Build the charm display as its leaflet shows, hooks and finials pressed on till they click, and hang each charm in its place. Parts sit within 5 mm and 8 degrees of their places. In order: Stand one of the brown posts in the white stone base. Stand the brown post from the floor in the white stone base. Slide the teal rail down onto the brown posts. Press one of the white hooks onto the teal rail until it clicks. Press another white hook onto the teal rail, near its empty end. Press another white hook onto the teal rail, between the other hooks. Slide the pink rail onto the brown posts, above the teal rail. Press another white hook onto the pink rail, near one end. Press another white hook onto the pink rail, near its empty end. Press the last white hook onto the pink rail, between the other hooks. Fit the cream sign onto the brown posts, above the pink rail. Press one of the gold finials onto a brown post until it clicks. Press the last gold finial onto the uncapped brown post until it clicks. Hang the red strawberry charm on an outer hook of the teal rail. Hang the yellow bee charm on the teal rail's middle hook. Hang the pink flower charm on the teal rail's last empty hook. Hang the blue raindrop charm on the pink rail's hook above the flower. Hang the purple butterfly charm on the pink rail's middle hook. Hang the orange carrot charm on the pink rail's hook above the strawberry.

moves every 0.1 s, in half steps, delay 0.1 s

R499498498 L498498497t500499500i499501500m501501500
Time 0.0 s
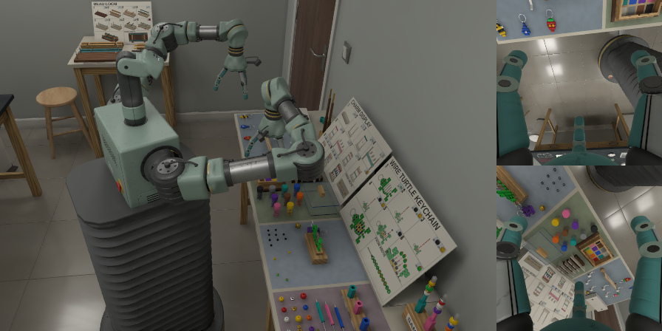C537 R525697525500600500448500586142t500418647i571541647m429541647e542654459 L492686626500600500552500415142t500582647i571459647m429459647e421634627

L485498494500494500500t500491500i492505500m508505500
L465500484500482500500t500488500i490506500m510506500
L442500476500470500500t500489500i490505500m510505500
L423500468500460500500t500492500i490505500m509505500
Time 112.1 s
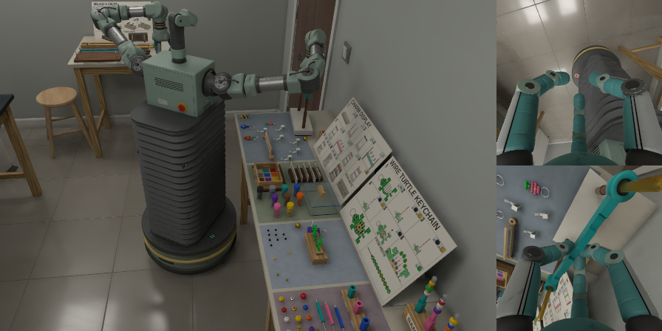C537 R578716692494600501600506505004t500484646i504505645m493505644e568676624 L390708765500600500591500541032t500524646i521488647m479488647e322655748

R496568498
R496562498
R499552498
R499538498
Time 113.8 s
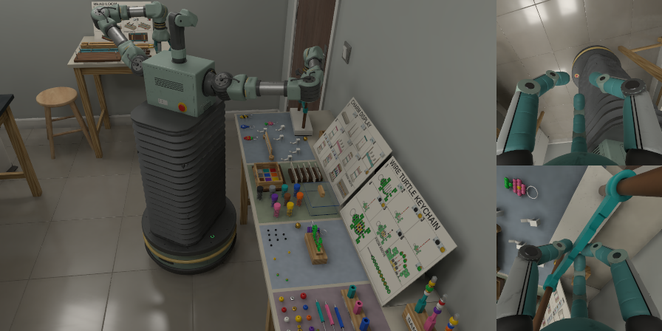C537 R578732692494600501600506505014t500479647i508507645m489507644e568682622 L390708765500600500591500541032t500524646i521488647m479488647e322655748

Rt500497500m491505502
Ri505502501m495502501
Ri503501500
hold
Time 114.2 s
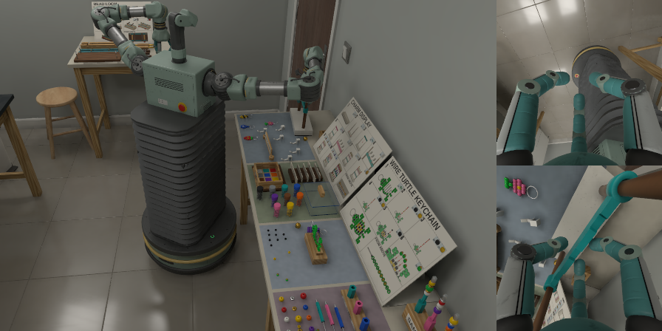C537 R578732692494600501600506505035t500474647i521513646m478513646e568682622 L390708765500600500591500541032t500524646i521488647m479488647e322655748

Ri501500500
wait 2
R499474498t500502500i499499500m502499500
R498450497t500507498i492495497m508495497
R497430500500502500500t500502499i498499499m502499499
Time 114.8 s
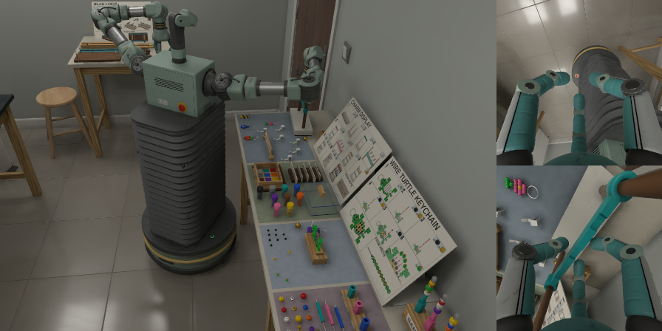C537 R578731692494600501600506505033t500475647i522513646m479512646e568682622 L390708765500600500591500541032t500524646i521488647m479488647e322655748

R494426499499508498500t500507498i492495497m508495497
R487422502498520497500t500499501i501501502m498501502
R478416504496532495500t500503499i496498499m504498499
R463414508495542494500t500497501i503502502m496503502
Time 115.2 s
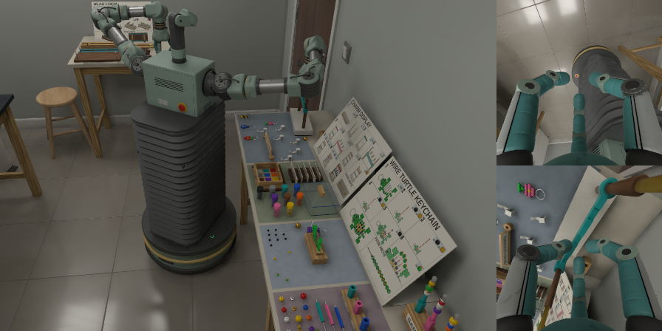C537 R576717692495600501600505496023t500480645i517510645m484509645e568677625 L390708765500600500591500541032t500524646i521488647m479488647e322655748

R452414509495546494500t500498501m497502501
R441420514497548492500
R435426516497548492500
R428434521497548492500
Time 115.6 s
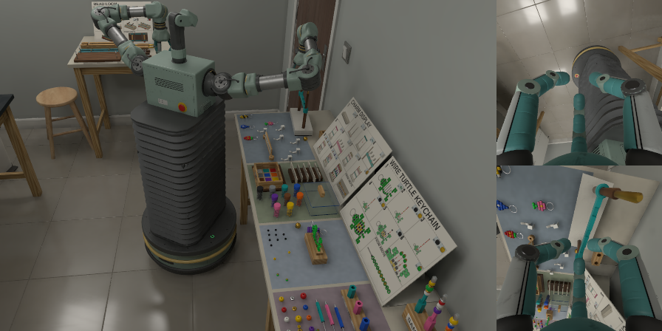C537 R568704694500600500595500469028t500478646i519511646m481511646e567670629 L390708765500600500591500541032t500524646i521488647m479488647e322655748

R425440524497548492500i501500500
R420446527498548491500
R419452528498548491500
R415460534501548492500
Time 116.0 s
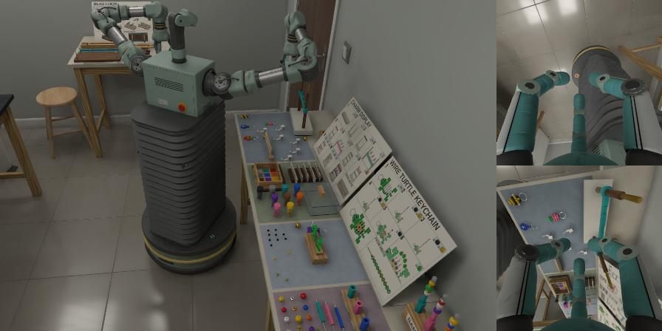C537 R555694699505600498583495444028t500478646i519511646m481511646e566662636 L390708765500600500591500541032t500524646i521488647m479488647e322655748

R416468538501548492500e488460567
R415480544501548492500e486462571
R416492548501548492500
R420506553502548493500
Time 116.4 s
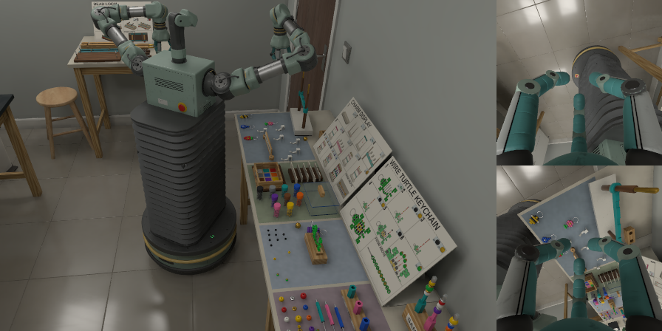C537 R543691704509600496566492426028t500478646i520511646m481511646e564657645 L390708765500600500591500541032t500524646i521488647m479488647e322655748

R426518558504548492500
R437532560504548492500
R444542562506548491500
R454552562506548491500
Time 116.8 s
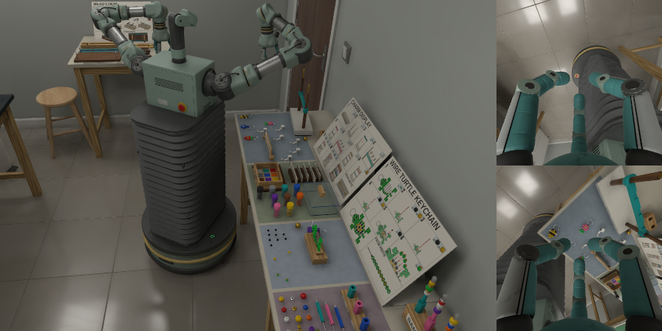C537 R530695716513599495539490409028t500478646i520511646m481511646e561656664 L390708765500600500591500541032t500524646i521488647m479488647e322655748

R461560562506548491500
R470564560506548491500
R474568559507548490500
R480568560507546490500
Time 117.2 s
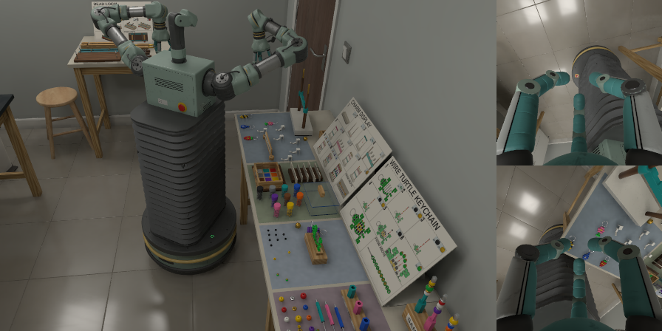C537 R524706726517598494512491401028t500478646i520511646m481511646e559662678 L390708765500600500591500541032t500524646i521488647m479488647e322655748

R480570560507546490500
R480568563507546490500
R477564562509546488500e468534571
R472548559509542488500e465522566
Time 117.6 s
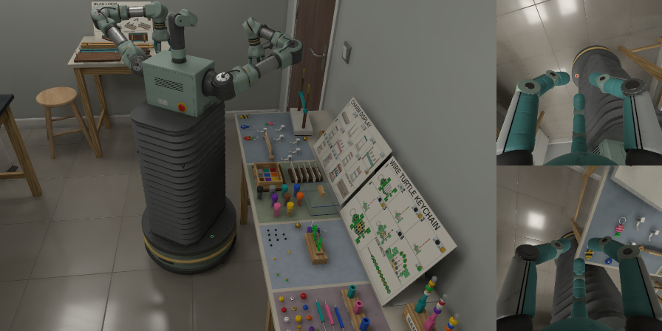C537 R520718737521597492485495401028t500478646i520511646m481511646e555670690 L390708765500600500591500541032t500524646i521488647m479488647e322655747

R469532548508534491500e464516559
R474514529505522494500e476512541
R487504512
hold
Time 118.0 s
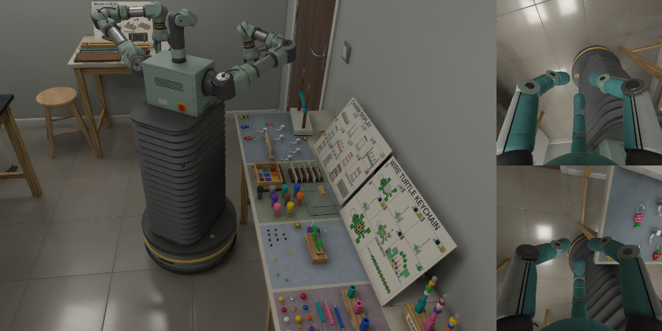C537 R516722744525597491469499405028t500478646i520511646m481511646e550671698 L389708765500600500591500541032t500524646i521488647m479488647e322655748

hold
hold
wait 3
R504498495
hold
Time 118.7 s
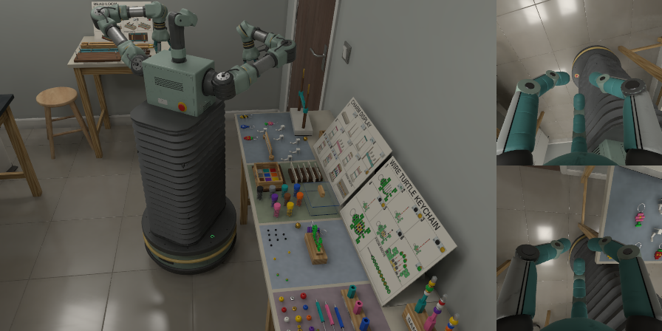C537 R516722744525597492469500405028t500478646i520511646m481511646e550672698 L389708765500600500591500541032t500524646i521488647m479488647e322655748

hold
hold
hold
B500500498
B501502490
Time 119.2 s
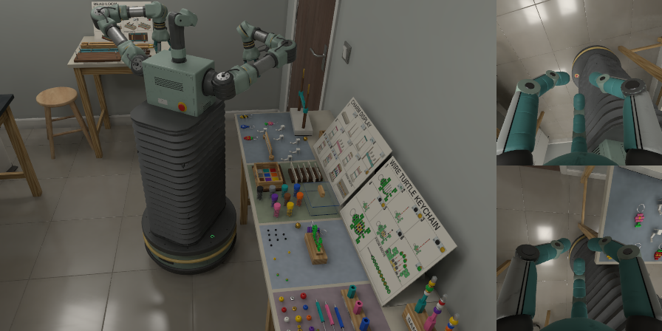C537 R516722743525597492469500405028t500478646i520511646m481511646e550672697 L390708765500600500591500541032t500524646i521488647m479488647e322655748

B502503477
B504505463
B505507452
B506508442
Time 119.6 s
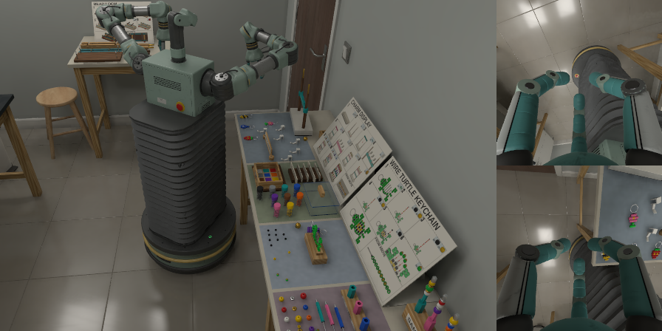C537 R523722737524597489460500408028t500478646i520511646m481511646e552672688 L398708770500600500594500533032t500524646i521488647m479488647e329655759

B507509433
B508510425
B508511420
B508511417
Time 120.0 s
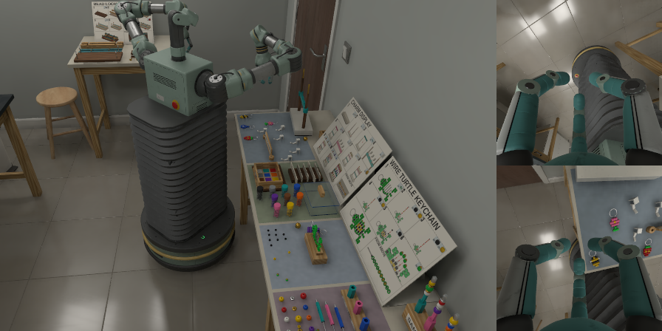C537 R533722723522597485445500416028t500478646i520511646m481511646e554672673 L417708777500600500599500516032t500524646i521488647m479488647e343655775

B509511416
B509511416
B508511420
B507510425
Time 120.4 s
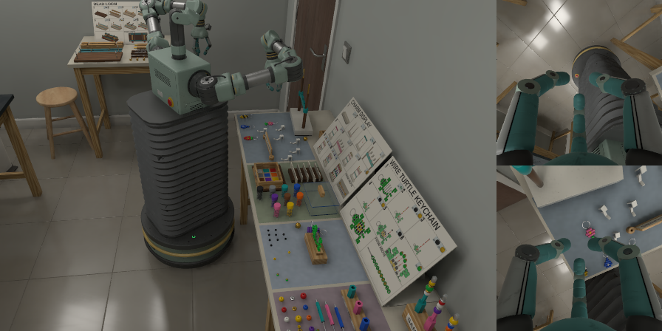C537 R544722699517597480425500433028t500478646i520511646m481511646e550672642 L445708781500600500599500490032t500524646i521488647m479488647e378655800

B507509433
B506508441
B505507452
B504505463
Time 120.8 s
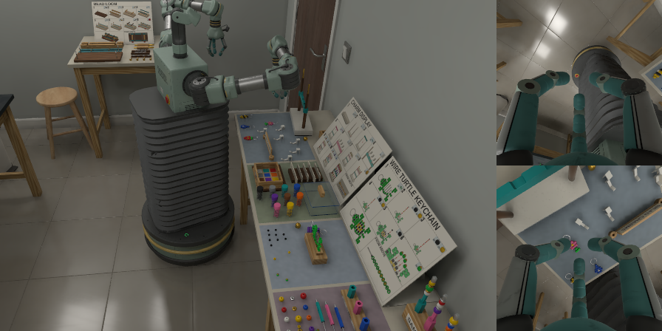C537 R548722682513597478415500447028t500478646i520511646m481511646e544672625 L464708780500600500596500473032t500524646i521488647m479488647e401655810

B502503476
B501502489
hold
hold
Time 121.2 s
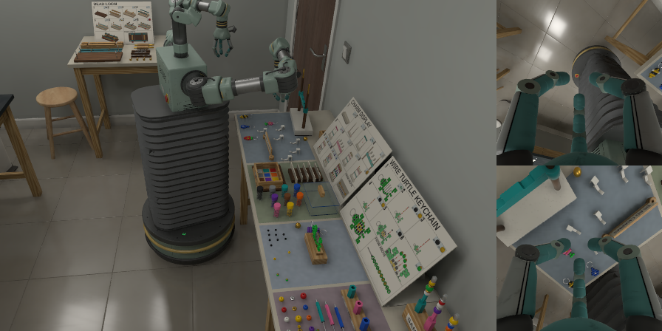C537 R548722677513597477413500451028t500478646i520511646m481511646e542672621 L469708779500600500595500469032t500524646i521488647m479488647e407655812

hold
hold
hold
R498522497
R495548496
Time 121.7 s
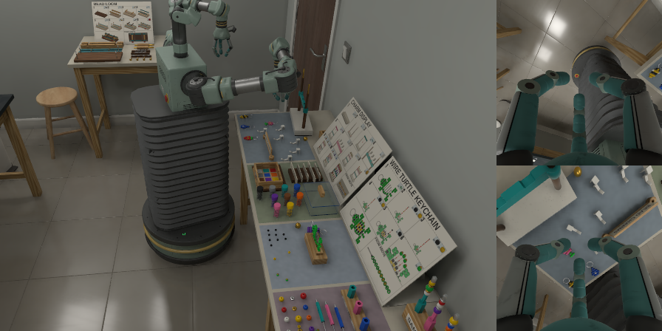C537 R548722678513597477413500451028t500478646i520511646m481511646e542672621 L469708779500600500595500469032t500524646i521488647m479488647e407655812

R490582497
R487600500500502500500
R489610498
R494608495502502499500
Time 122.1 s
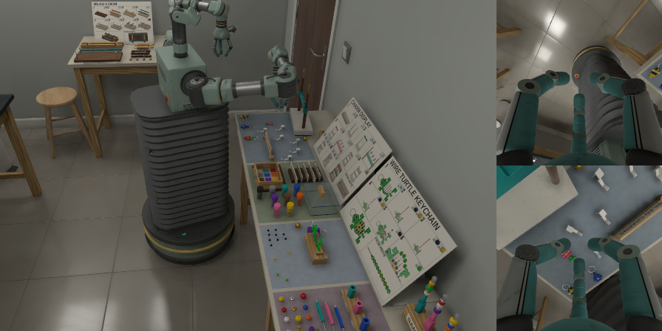C537 R547736678512597477413499451028t500478646i520511646m481511646e544683621 L469708779500600500595500469032t500524646i521488647m479488647e407655812

R503592488
R512570483
R514540485
R508518491
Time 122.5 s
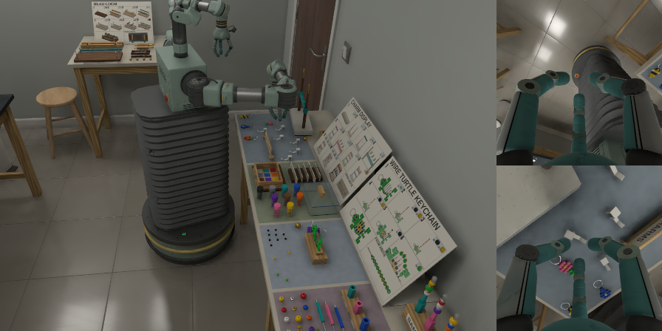C537 R548751676513597477412500452028t500478646i520511646m481511646e544692619 L469708779500600500595500469032t500524646i521488647m479488647e407655812

hold
hold
hold
Rt500491500i496498501m504497501
hold
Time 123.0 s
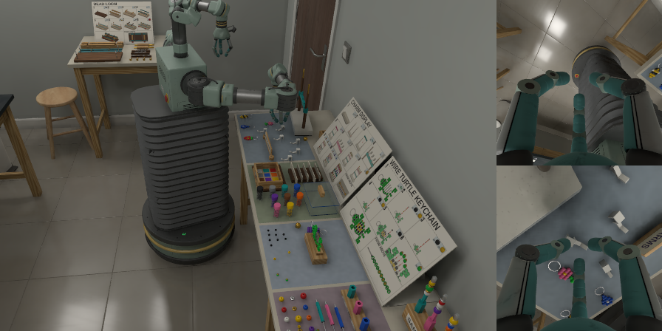C537 R549752676513597477412500452028t500478646i520511646m481511646e544693619 L469708779500600500595500469032t500524646i521488647m479488647e407655812

Rt500491500i496498501m504497501
Rt500493500i496497500m505498500
Ri496497500m505498500
Ri495497500m505498500
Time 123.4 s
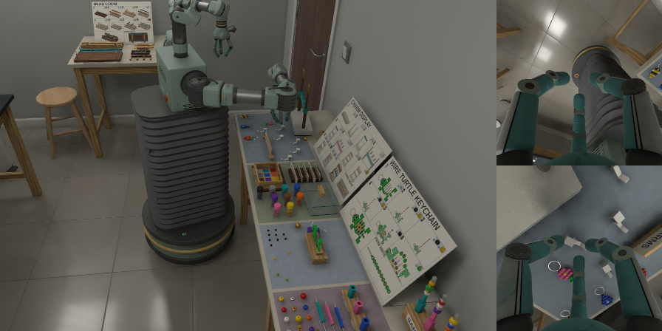C537 R549752676513597477412500452029t500467647i515509648m485508648e544693619 L469708779500600500595500469032t500524646i521488647m479488647e407655812

Ri495497499m505497499
Ri494497499m505497499
Rm503498499
hold
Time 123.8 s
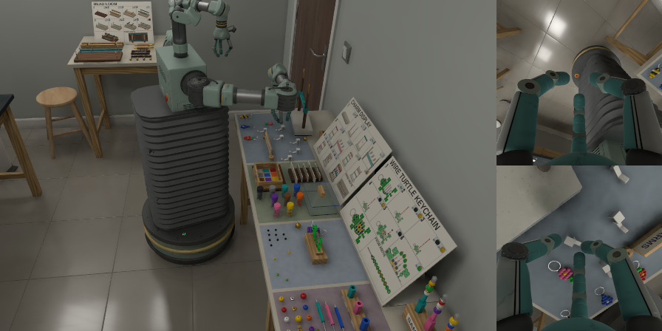C537 R549752676513597477412500452021t500464647i509505647m492505647e544693619 L469708779500600500595500469032t500524646i521488647m479488647e407655812

hold
R499514498
R497530500
R497540500
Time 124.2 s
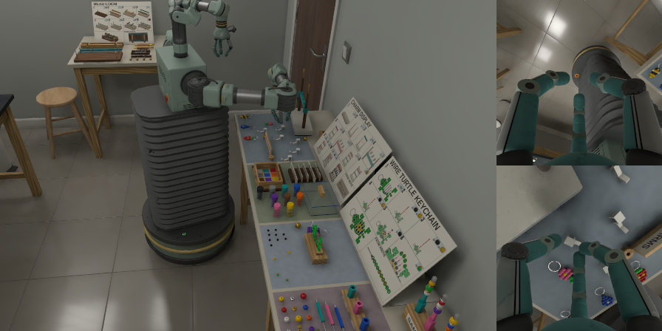C537 R548754676513597477412500452019t500464646i507504647m492504647e544694619 L469708779500600500595500469032t500524646i521488647m479488647e407655812

R499540498500502500500e498538501
R499534498
R498528497
R499516498
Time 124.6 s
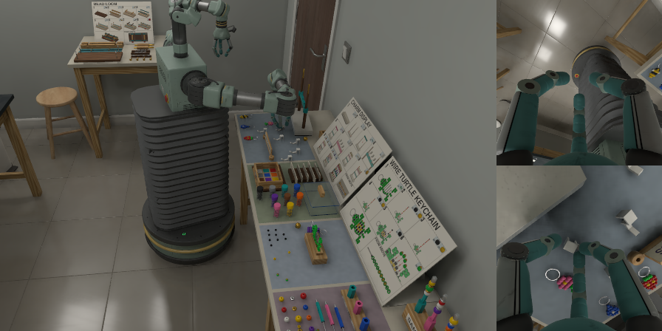C537 R548761676512597477412500452019t500464646i507504647m492504647e544700619 L469708779500600500595500469032t500524646i521488647m479488647e407655812

hold
R499500498
hold
hold
Rt500501501
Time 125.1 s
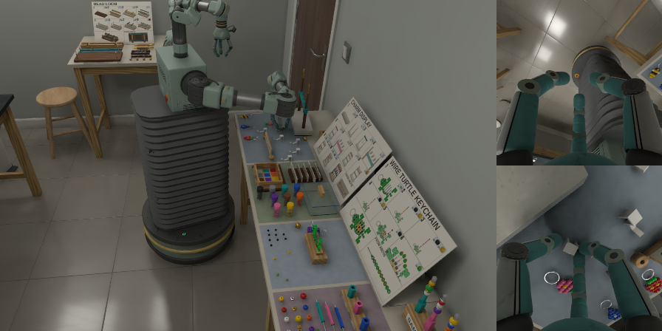C537 R548762676512597477412500453019t500465647i507504647m492504647e544700619 L469708779500600500595500469032t500524646i521488647m479488647e407655812

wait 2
Rt500501501
Rt500502501
hold
Rt500502501
Rt500503500
Rt500504500
Rt500504500
Rt500504500
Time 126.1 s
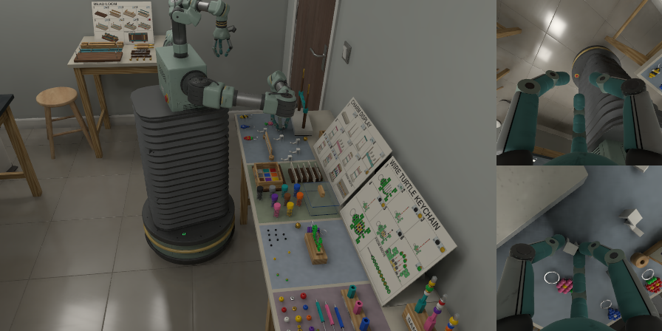C537 R548762676512597477412500453016t500469649i507504647m492504647e544700619 L469708779500600500595500469032t500524646i521488647m479488647e407655812

Rt500504500
Rt500505499
Rt500505499
Rt500506498m501499500
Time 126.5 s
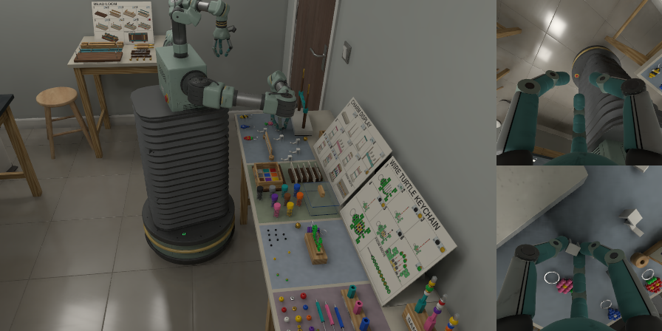C537 R548762676512597477412500453013t500474649i507504647m492505647e544700619 L469708779500600500595500469032t500524646i521488647m479488647e407655812

Rt500506498i499499499
Rt500506498m501498500
Rt500506498i499498499m501497500
Rt500506498i499497499
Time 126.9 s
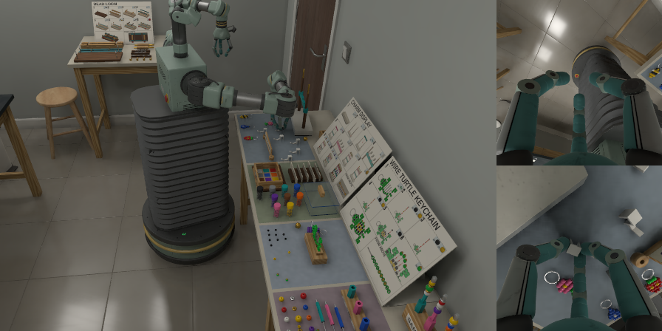C537 R548762676512597477412500453012t500476648i507505647m493505647e544700619 L469708779500600500595500469032t500524646i521488647m479488647e407655812

R499490498i499496498m501498499
R499472498
R496450505
R487432520t500505499
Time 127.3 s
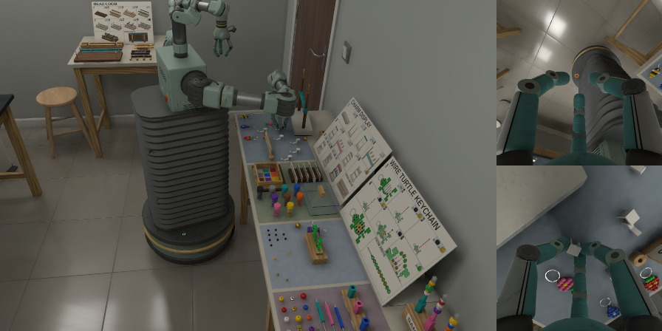C537 R548759676512597477412500452012t500476648i508505646m493505647e544698619 L469708779500600500595500469032t500524646i521488647m479488647e407655812

R482418536
R485402546501504502500t500505498
R498388544501512502500t500506497e499412548
R515378534501522502500e494406539
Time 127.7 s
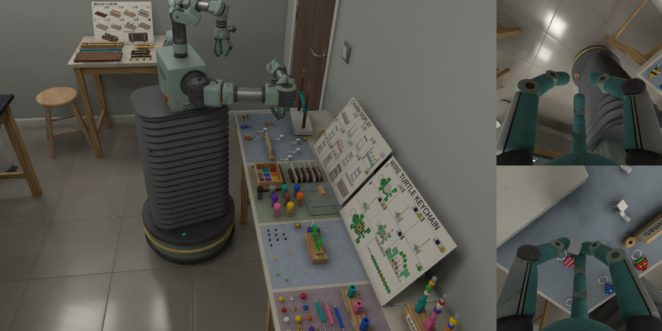C537 R546744683512597477411500454012t500477648i508505647m493505647e544687626 L469708779500600500595500469032t500524646i521488647m479488647e407655812

R532376519500528500500t500506498i498497499
R546378505500530500500
R556382495500530500500
R565386486500530500500
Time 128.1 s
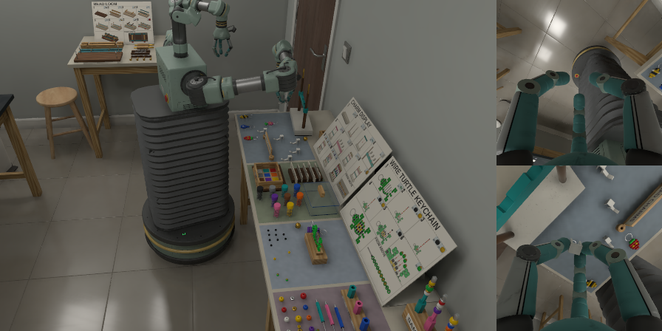C537 R553723685507597476405500470012t500477648i508505647m493505647e542671630 L469708779500600500595500469032t500524646i521488647m479488647e407655812

R568390481500532500500
R575394476500532500500
R575404474500530500500
R572422473499524498500
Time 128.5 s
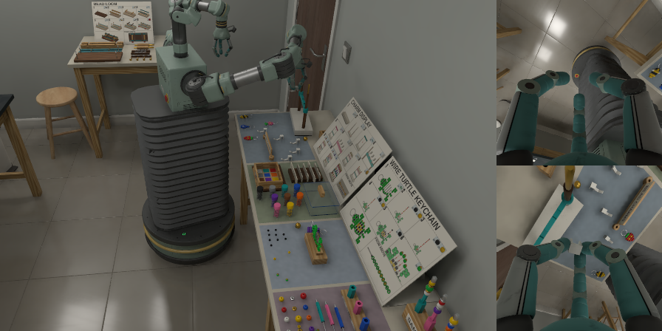C537 R565706683502597475401499488012t500477648i509505647m493505647e538658632 L469708779500600500595500469032t500524646i521488647m479488647e407655812

R558448477499520498500
R541480482499514498500
R525514486
R511550492500504497500
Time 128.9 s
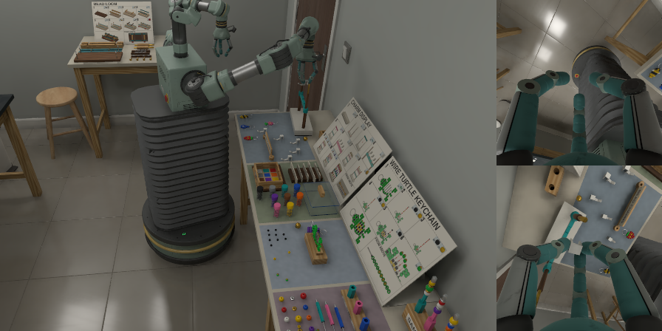C537 R573700680500597474400499497012t500477648i509505647m493505647e536654636 L469708779500600500595500469032t500524646i521488647m479488647e407655812

R504576495
R498592497
R499592498e526574491
R499588498
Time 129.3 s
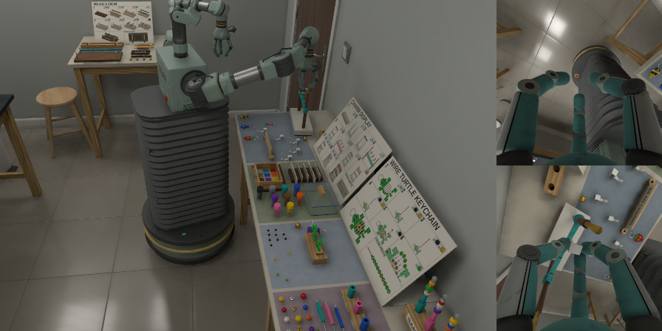C537 R574714680501597474400500498012t500477648i509505647m493505647e540664633 L469708779500600500595500469032t500524646i521488647m479488647e407655812

R499572498
R498544497
hold
hold
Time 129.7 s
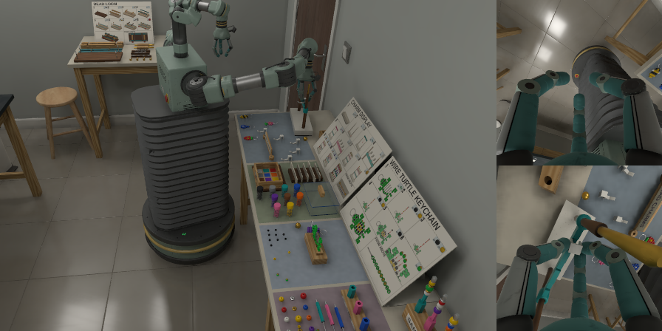C537 R574724680501597474400500498012t500477648i509505647m493505647e542671632 L469708779500600500595500469032t500524646i521488647m479488647e407655812

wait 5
R498498497
hold
hold
R500500497501508502500
R500500500504518502500
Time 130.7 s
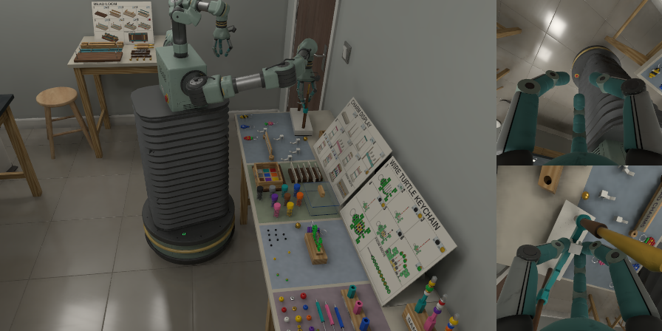C537 R574724680500597474400500499012t500477648i509505647m493505647e542671631 L469708779500600500595500469032t500524646i521488647m479488647e407655812

R500502500506526501500
R501502502506528501500
R500504500504524499500
R499506498503516500500
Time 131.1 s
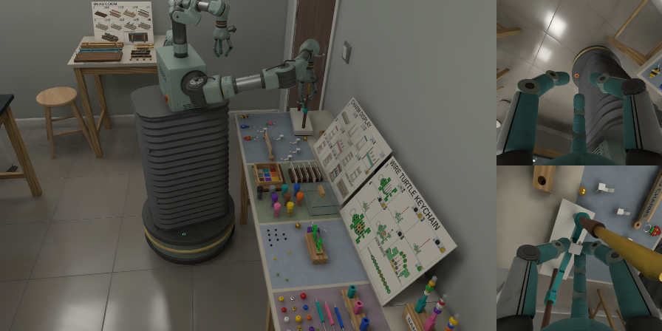C537 R575725680496597477401499514012t500477648i509505647m493505647e543673632 L469708779500600500595500469032t500524646i521488647m479488647e407655812

hold
hold
R499498498
hold
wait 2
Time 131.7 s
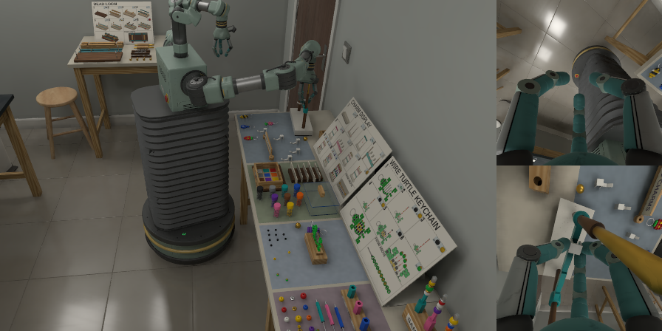C537 R575725680495597478401499517012t500477648i509505647m493505647e543674632 L469708779500600500595500469032t500524646i521488647m479488647e407655812

R497498500
R497500500499498498500
R497504500
R499508498
R499510498
